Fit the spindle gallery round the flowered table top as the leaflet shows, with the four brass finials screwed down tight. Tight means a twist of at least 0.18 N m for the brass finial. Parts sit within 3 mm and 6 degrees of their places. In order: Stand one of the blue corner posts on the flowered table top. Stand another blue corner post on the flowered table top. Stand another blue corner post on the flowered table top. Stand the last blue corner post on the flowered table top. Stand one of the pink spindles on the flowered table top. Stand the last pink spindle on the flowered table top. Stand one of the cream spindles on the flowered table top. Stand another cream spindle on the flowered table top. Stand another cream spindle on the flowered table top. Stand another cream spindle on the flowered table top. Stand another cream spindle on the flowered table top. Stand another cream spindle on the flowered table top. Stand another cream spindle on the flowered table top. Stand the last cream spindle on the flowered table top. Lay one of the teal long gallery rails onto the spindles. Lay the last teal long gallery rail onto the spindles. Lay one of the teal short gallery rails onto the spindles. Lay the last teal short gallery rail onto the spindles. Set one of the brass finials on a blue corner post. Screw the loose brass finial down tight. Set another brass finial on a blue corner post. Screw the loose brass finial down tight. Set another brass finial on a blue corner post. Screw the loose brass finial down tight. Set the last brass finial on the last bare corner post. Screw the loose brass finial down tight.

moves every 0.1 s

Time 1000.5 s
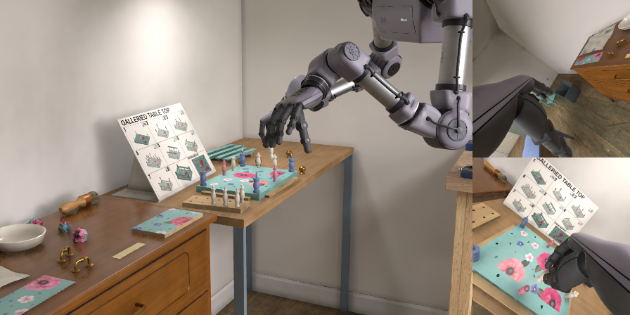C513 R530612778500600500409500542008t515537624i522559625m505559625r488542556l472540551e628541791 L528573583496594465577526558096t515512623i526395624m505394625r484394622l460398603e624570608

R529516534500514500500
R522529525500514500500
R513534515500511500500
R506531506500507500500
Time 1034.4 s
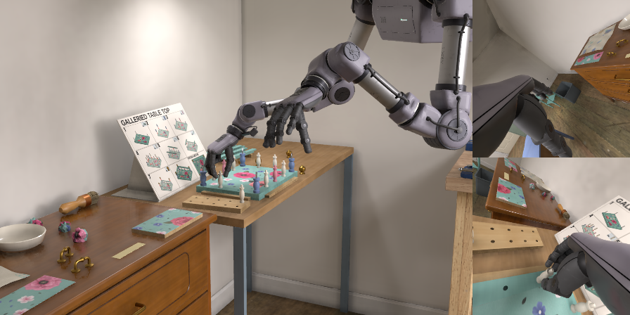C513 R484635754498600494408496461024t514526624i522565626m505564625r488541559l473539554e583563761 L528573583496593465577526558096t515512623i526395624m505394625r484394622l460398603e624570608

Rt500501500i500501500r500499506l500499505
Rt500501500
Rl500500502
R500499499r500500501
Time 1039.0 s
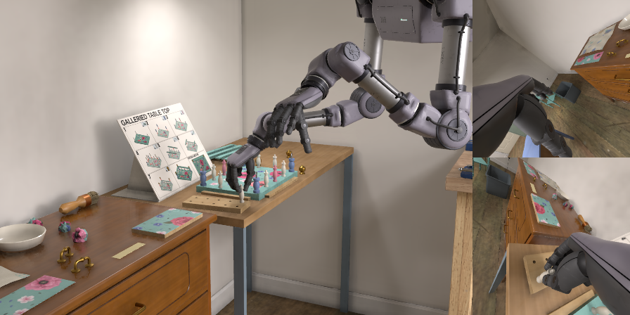C513 R502636716500600500408500461008t515534625i521557626m505557625r489540563l473538557e602571731 L528573583496593465577526558096t515512623i526395624m505394625r484394622l460398603e624570608

Rl500500498
Rt501513496r500500497l500500498
Rl500501498
R500499500r500501497l500501498
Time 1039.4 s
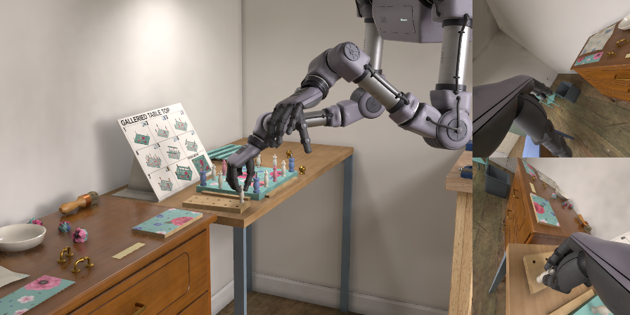C513 R502636716500600500408500461008t515534625i521556626m505556625r489540559l473538554e602571731 L528573583496593465577526558096t515512623i526395624m505394625r484394622l460398603e624570608

R500491500500501500500
R500483504500503500500r500501498l500501498
R498481519500507500500
R496485536500511500500
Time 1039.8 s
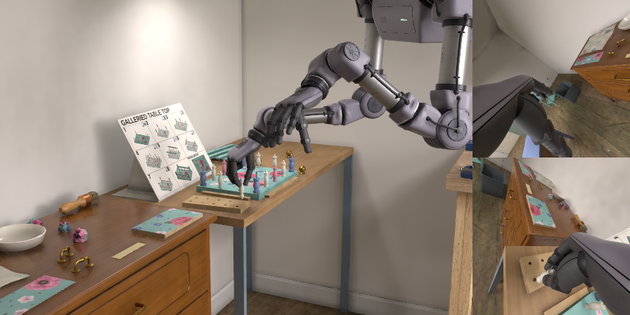C513 R502632717500600500407500464008t515534625i521556626m505556625r488541557l472539552e604571732 L528573583496593465577526558096t515512623i526395624m505394625r484394622l460398603e624570608

R495488549500514500500r500501499l500501499
R495490552500515500500
R494492548500514500500
R495495541500512500500
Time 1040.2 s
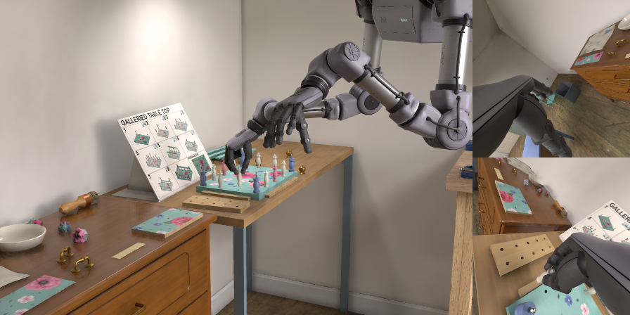C513 R500626738500600500401500485008t515534625i521556626m505556625r488542556l472540551e604569748 L528573583496594465577526558096t515512623i526395624m505394625r484394622l460398603e624570608

R497502526500509500500
R499506514500506500500
R500506504500503500500
hold
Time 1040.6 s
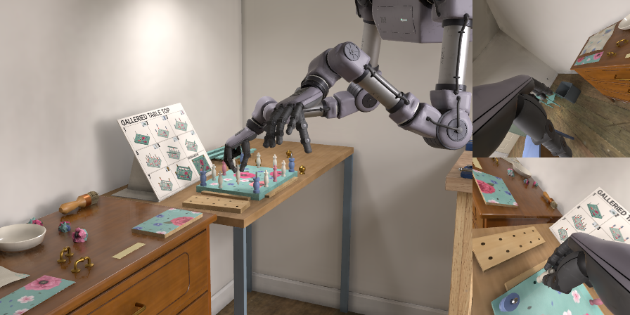C513 R499628746500600499400500495008t515534625i521556626m505556625r488542556l472540551e603568752 L528573583496593465577526558096t515512623i526395624m505394625r484394622l460398603e624570608

hold
hold
hold
R500502500500500501500
R500504500
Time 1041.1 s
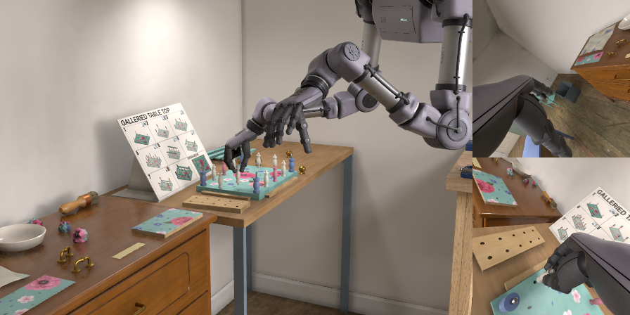C513 R499628746500600499400500495008t515534625i521556626m505556625r488542556l472540551e603568752 L528573583496593465577526558096t515512623i526395624m505394625r484394622l460398603e624570608

R501506500500500502500
R501506500
R501507500500501501500
R501506500500501501500
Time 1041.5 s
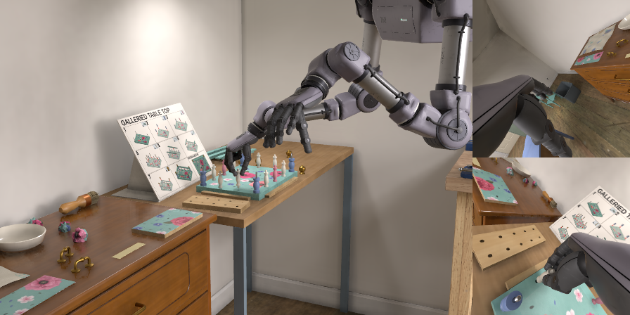C513 R499631746498600499400498495008t515534625i521556626m505556625r488542556l472540551e604569751 L528573583496593465577526558096t515512623i526395624m505394625r484394622l460398603e624570608

R500506500500500501500
R501506501
R500506500
R500505500
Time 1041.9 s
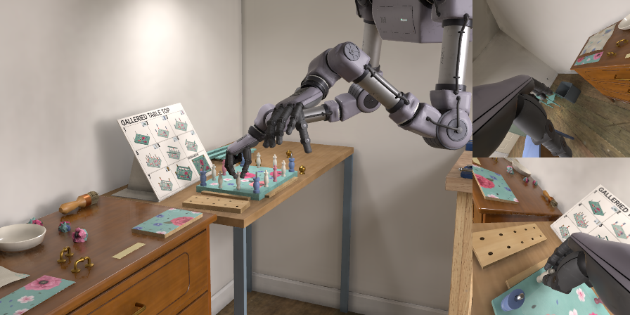C513 R500633746497600499400497495008t515534625i521556626m505556625r488542556l472540551e604569751 L528573583496593465577526558096t515512623i526395624m505394625r484394622l460398603e624570608

R500505500
R500505500
hold
hold
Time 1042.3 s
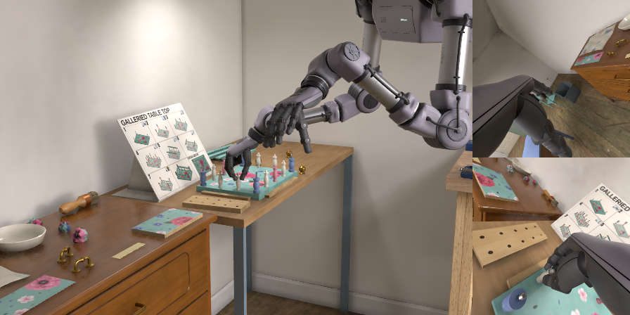C513 R499635746497600499400497495008t515534625i521556626m505556625r488542556l472540551e604569750 L528573583496593465577526558096t515512623i526395624m505394625r484394622l460398603e624570608

hold
Rt501510497i499494498m500496498r500501500
Rt500503499i500498499m500499499r500501500
Rt500499500i500501500m500501500r500499500
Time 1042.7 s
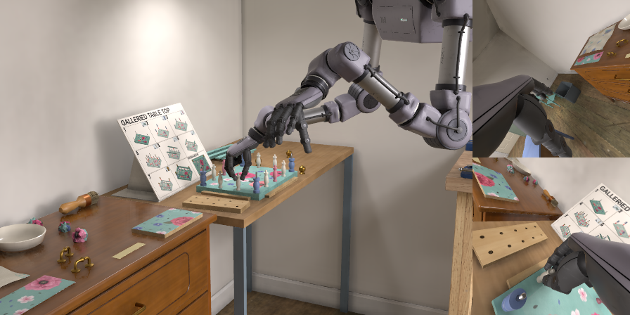C513 R499635746497600499400497495009t514533625i521557626m505557625r488543556l472540551e604569750 L528573583496593465577526558096t515512623i526395624m505394625r484394622l460398603e624570608

Rr500499500
Ri500501500m500501500
R500500500t500499500i500501500m500501500
R500500500500499501500t500497500i500503500m500503500
Rt500493500i501508500m500508500r500499503l500499502
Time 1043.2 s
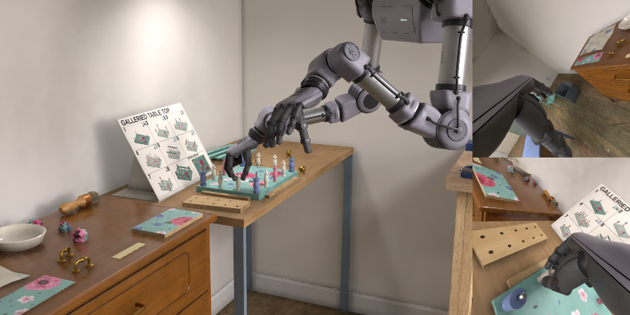C513 R500635746496600499400496494015t514530625i522560626m505560625r488542556l472540551e604569750 L528573583496593465577526558096t515512623i526395624m505394625r484394622l460398603e624570608

R500500500500500500500i501508500r500499505l500499504
Rt501498500r500500506l500499505
Rr500499506l500499505
R500498501r500499505l500499504
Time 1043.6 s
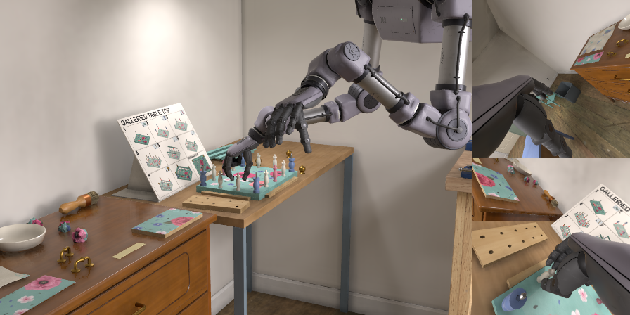C513 R500635746497600499400497495025t515527625i522567626m505566625r489541563l473539557e604569750 L528573583496593465577526558096t515512623i526395624m505394625r484394622l460398603e624570608

R500490502500502500500t500499500i500502500m500502500l500499503
R500481506500505500500l500499502
R501477520500508499500r500500501
R502478536500509498500
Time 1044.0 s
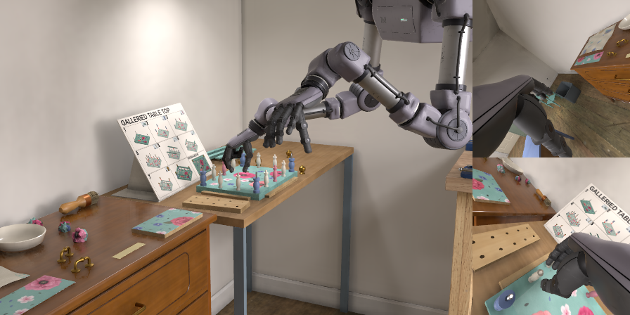C513 R500627751497600499400497503028t515526625i522569626m505568625r489540566l473537559e605568754 L528573583496593465577526558096t515512623i526395624m505394625r484394622l460398603e624570608

R503480547500510498500
R503483551500511499500
R503485553500511499500
R503486553500510499500
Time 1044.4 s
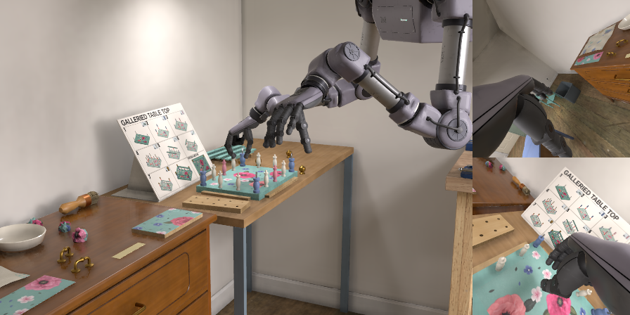C513 R501621772499600499402499517028t515526625i522569626m505568625r489540566l473537559e606561772 L528573583496594465577526558096t515512623i526395624m505394625r484394622l460398603e624570608

R503485553500511499500
R504486552500511499500
R503486551500510499500
R502488548500509499500
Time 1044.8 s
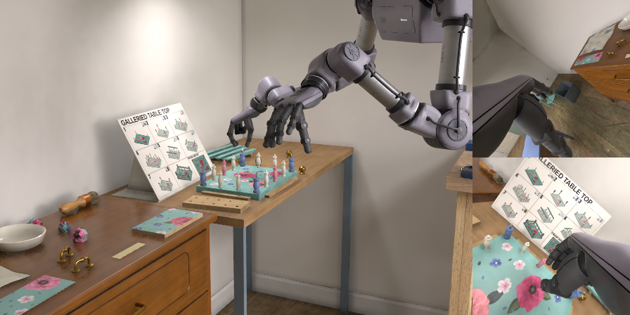C513 R503615793500600499405501532028t515526625i522569626m505568625r489540566l473537559e606548790 L528573583496593465577526558096t515512623i526395624m505394625r484394622l460398603e624570608

R502495538501509499500
R502503524501508499500
R501505511
hold
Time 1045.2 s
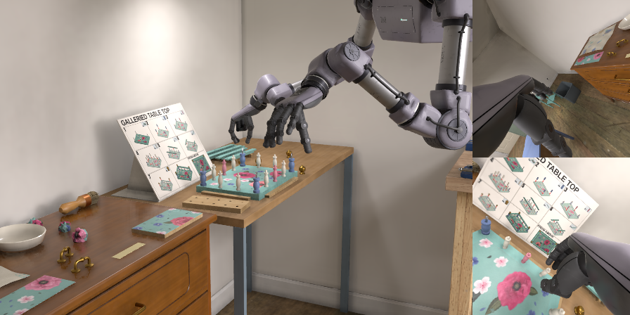C513 R503615802501600499408502540028t515526625i522569626m505568625r489540566l473537559e604543795 L528573583496593465577526558096t515512623i526395624m505394625r484394622l460398603e624570608

R500500501500500500500
hold
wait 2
B501494500
B502484500
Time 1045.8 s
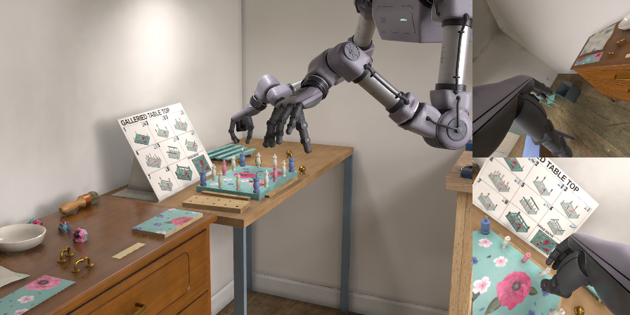C513 R503615803501600499408502540028t515526625i522569626m505568625r489540566l473537559e604543795 L528573583496593464577526558096t515512623i526395624m505394625r484394622l460398603e623570609

B504472500
B506461501
B508451501
B509444501
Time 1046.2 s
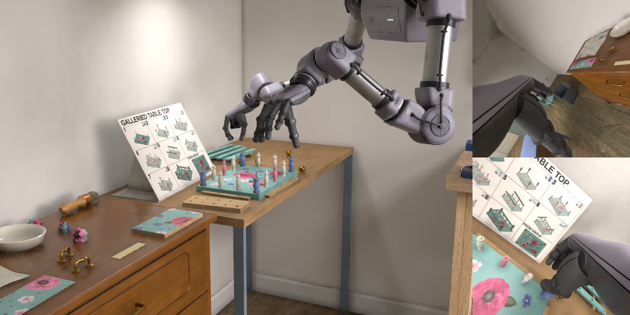C513 R497615818501600499408502540028t515526625i522569626m505568625r489540566l473537559e598543809 L522573599496593465577526559096t515512623i526395624m505394625r484394622l460398603e618570622

B510436500
B511432501
B511431501
B511432501
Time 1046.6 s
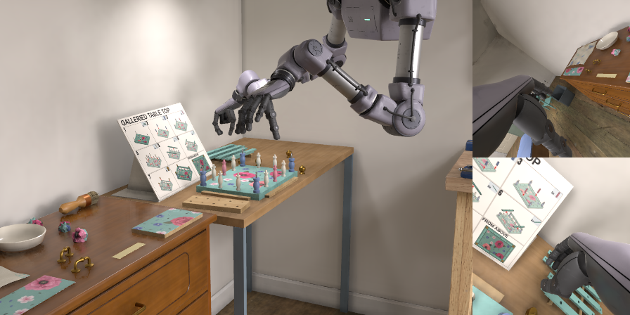C513 R486615844501600499408502539028t515526625i522569626m505568625r489540566l473537559e588543834 L512573625496593465577526559096t515512623i526395624m505394625r484394622l460398603e608570648

B511434500
R500500500 B510438501
B509443501
B508450501
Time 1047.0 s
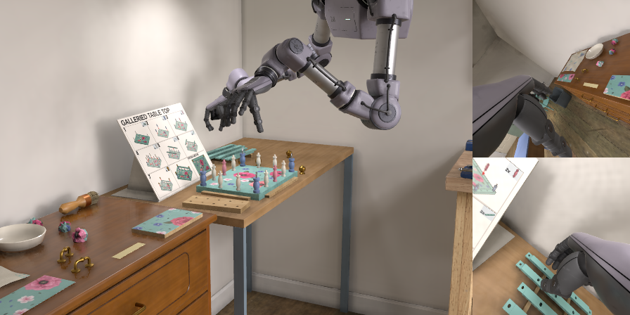C513 R476615868501600499408502539028t515526625i522569626m505568625r489540566l473537559e578543858 L502573649496593465577526559096t515512623i526395624m505394625r484394622l460398603e599570672

B506461500
B504472500
B502483500
hold
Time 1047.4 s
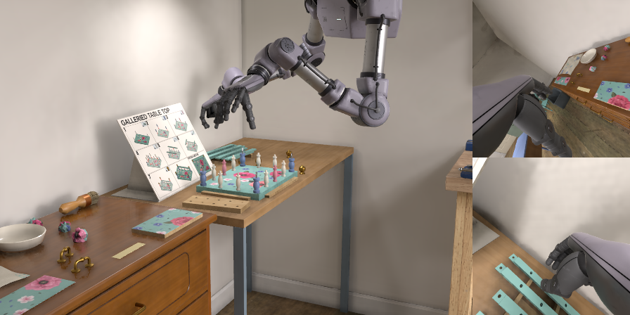C513 R472615878501600499408502539028t515526625i522569626m505568625r489540566l473537559e573543871 L498573659496593465577526559096t515512623i526395624m505394625r484394622l460398603e594570684

hold
hold
hold
hold
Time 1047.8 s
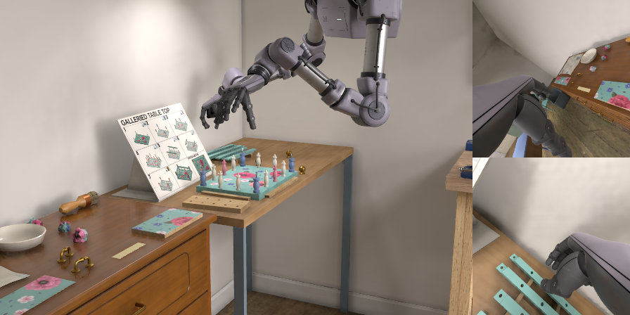C513 R472615877501600499408502539028t515526625i522569626m505568625r489540566l473537559e573543870 L499573658496593465577526559096t515512623i526395624m505394625r484394622l460398603e594570684

hold
R501508506500502500500
R501518514500504500500
R502530524500506500500
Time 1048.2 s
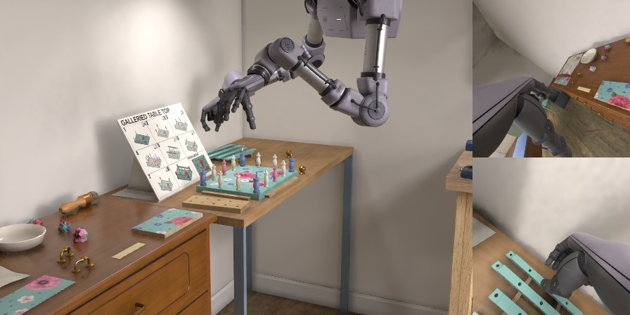C513 R473618880502600499409502542028t515526625i522569626m505568625r489540566l473537559e573545869 L499573658496593465577526559096t515512623i526395624m505394625r484394622l460398603e594570684

R502536529500507500500
R503538531500508500500
R502535527501507500500
R502527521501505500500
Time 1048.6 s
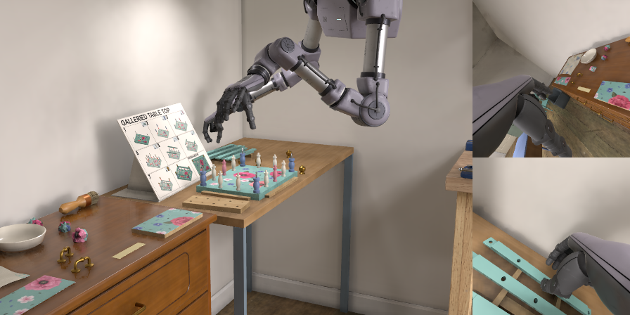C513 R474634892502600499414502551028t515526625i522569626m505568625r489540566l473537559e567551861 L499573658496593465577526559096t515512623i526395624m505394625r484394622l460398603e594570684

R501518514501504500500
R501508508
hold
hold
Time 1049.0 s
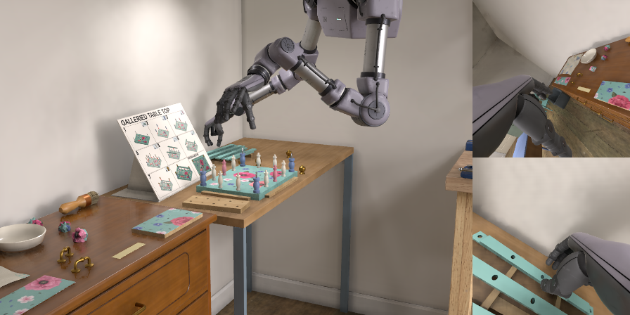C513 R474637895502600499415502553028t515526625i522569626m505568625r489540566l473537559e563553859 L499573658496593465577526559096t515512623i526395624m505394625r484394622l460398603e594570684

R500500500
R500501500
R500505500
R500510499
R500514499500499501500
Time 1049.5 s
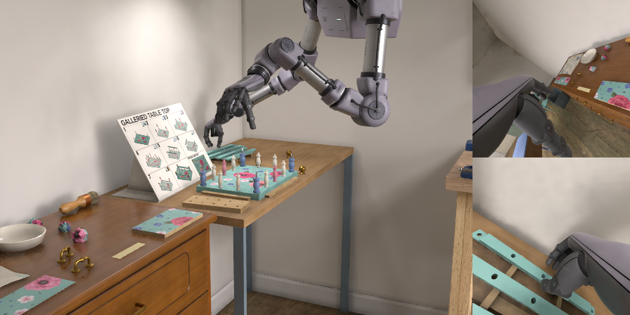C513 R474639895502600499415502553028t515526625i522569626m505568625r489540566l473537559e562554857 L499573658496593465577526559096t515512623i526395624m505394625r484394622l460398603e594570684

R500516499
R500513500500500500500
R500509500
R500504500
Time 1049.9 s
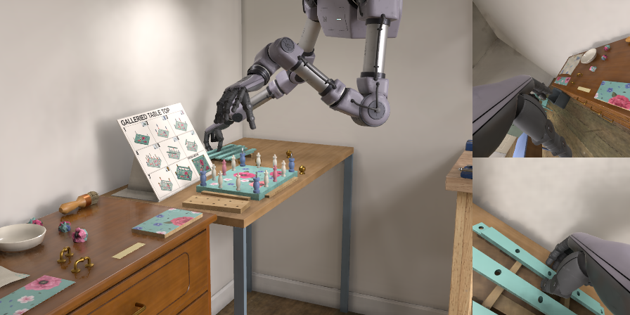C513 R474645895501600499415502553028t515526625i522569626m505568625r489540566l473537559e559556853 L499573658496593465577526559096t515512623i526395624m505394625r484394622l460398603e594570684

hold
hold
hold
Rt500503500i500497500m500498500
R500500501500499500500t500506500i499493500m500495500
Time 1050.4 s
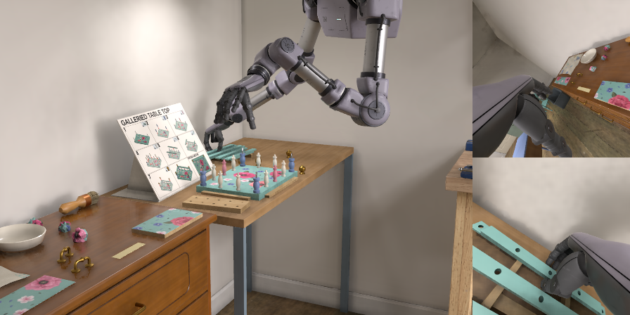C513 R474645895502600499415502553027t515526625i522568626m505568625r489540566l473537559e558556853 L499573658496593465577526559096t515512623i526395624m505394625r484394622l460398603e594570684

Rt500506500
R500500501500500500500t500506500i499493500m500495500
Rt500501499i500498499m500495500
Ri500498499m500498500
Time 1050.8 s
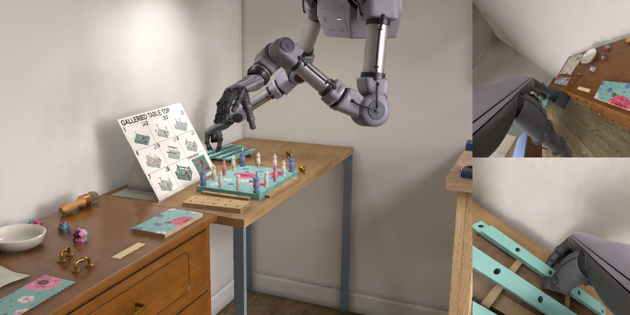C513 R474645895501600499415502553018t515530625i522563626m505563626r489540566l473537559e558556853 L499573658496593465577526559096t515512623i526395624m505394625r484394622l460398603e594570684

Rt501514496i499492498m500496498r500500499l500500499
Rt503526491i499487496m500491495r500500497l500500498
Rt504534486i499483494m500487493l500500497
Ri499482493m500486493r500500497
